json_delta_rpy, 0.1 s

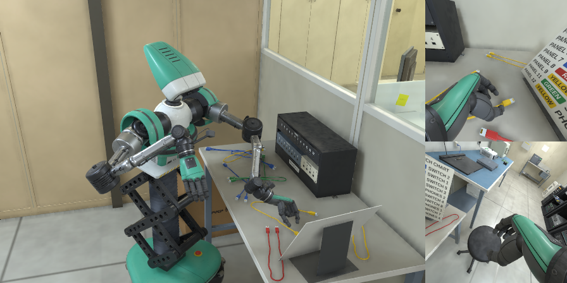R 487 -343 1051, 13 15 -98, 77 -64 0, 40, tips 15 19 124, 21 74 125, 4 74 125, -13 75 122, -28 77 109. L 680 12 805, 60 -25 -76, -42 -91 -3, 14, tips 15 -26 125, 15 -67 126, 7 -43 74, -10 -40 65, -21 -39 59. Base. Camera 1208 -1278 1776, -54 74 -41, 81 59 0

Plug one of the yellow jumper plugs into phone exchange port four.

{"left": {"position": {"x": -1.7, "y": 0.5, "z": 2.5}}}
